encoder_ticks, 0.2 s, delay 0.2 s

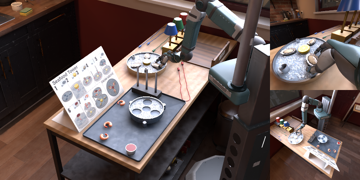R joints -22 58 115 -48 59, 585 248 892, 26 66 -70, 93 -37 0, 39, tips 15 10 124, 15 84 125, 7 44 74. Torso joints 744. Base. Camera -990 1106 2016, 73 -33 -60, -41 -91 -1
1801,2709,3353,1497,2722,39,15,10,124,15,84,125,7,44,74,744,0,0,2048

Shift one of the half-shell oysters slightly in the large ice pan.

1803,2655,3366,1545,2652,35,15,15,124,15,80,125,7,44,73,745,0,0,2048
